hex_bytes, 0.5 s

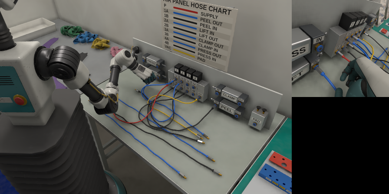R -43 795 1138, 12 96 26, 90 0 -43, 7, tips 18 31 106, 18 63 108, 6 43 74, -10 41 66, -21 39 60. Base. Camera 854, -5 63 78, 100 7 0

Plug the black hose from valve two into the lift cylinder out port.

6F77567819337B6394EC3800800800800800800800800800800800800800800800800800800
